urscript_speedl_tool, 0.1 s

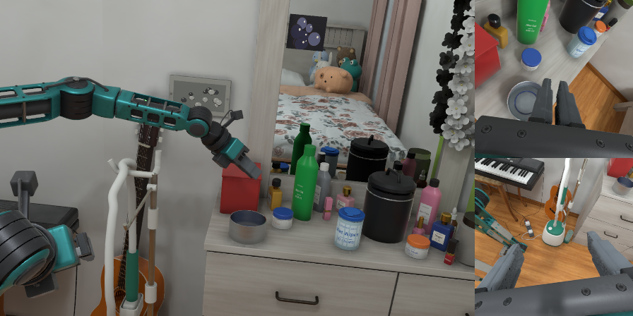R -233 391 598, -12 59 80, 91 -26 32, 94. L 82 458 1192, 71 66 22, 47 -21 -86, 11. Camera 1389, 3 33 94, 100 -8 0

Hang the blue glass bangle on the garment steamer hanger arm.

speedl(in_tool([-0.027, -0.009, 0.021, 0.00, 0.00, 0.00]), a=5) # right
rq_move(0) # right
speedl(in_tool([-0.025, -0.007, 0.023, 0.00, 0.00, 0.00]), a=5) # left
rq_move(225) # left
